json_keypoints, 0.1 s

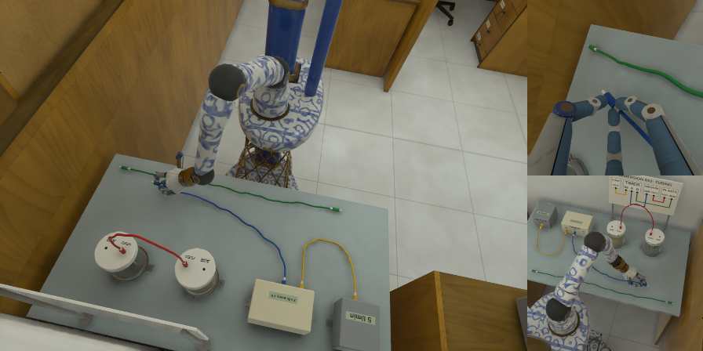R 437 -337 54, -7 -73 -68, 8 68 -73, 11, tips 0 -21 146, 10 3 146, -10 3 146. Base. Camera 951 82 1102, -52 -4 -85, -19 98 7
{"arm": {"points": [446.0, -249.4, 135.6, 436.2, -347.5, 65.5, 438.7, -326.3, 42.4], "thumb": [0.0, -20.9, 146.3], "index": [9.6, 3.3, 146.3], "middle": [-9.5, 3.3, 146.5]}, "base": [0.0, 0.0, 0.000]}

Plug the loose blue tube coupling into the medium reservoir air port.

{"arm": {"points": [448.7, -248.3, 138.3, 438.8, -341.6, 62.9, 440.7, -328.0, 48.4], "thumb": [0.0, -21.0, 146.3], "index": [-0.6, 3.2, 142.1], "middle": [1.5, 1.8, 140.9]}, "base": [0.1, 0.0, 0.000]}
